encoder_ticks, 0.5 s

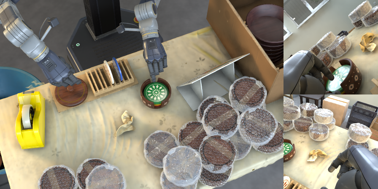R joints 68 76 -58 78 91 -78 10, 547 -357 181, -2 46 -89, 100 4 0, 19, tips 15 23 125, 15 71 126, 6 43 75, -10 41 66, -21 39 59. L joints -28 32 -10 83 -19 -53 23, 602 -91 57, 47 -12 -87, -83 27 -49, 12, tips 15 -26 124, 15 -64 125, 7 -43 72, -10 -40 65, -21 -39 59. Torso joints 425. Camera 1363 -508 1408, -46 22 -86, 46 89 -2
2826,2909,1385,2931,3078,1161,2156,19,15,23,125,15,71,126,6,43,75,-10,41,66,-21,39,59,1734,2412,1933,2997,1827,1446,2315,12,15,-26,124,15,-64,125,7,-43,72,-10,-40,65,-21,-39,59,425

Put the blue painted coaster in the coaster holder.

2826,2909,1385,2931,3078,1161,2156,19,15,23,124,15,71,126,6,43,74,-10,41,66,-21,39,59,1768,2510,1878,3080,2035,1283,2008,8,15,-30,124,15,-64,125,6,-43,74,-10,-40,65,-21,-39,60,425
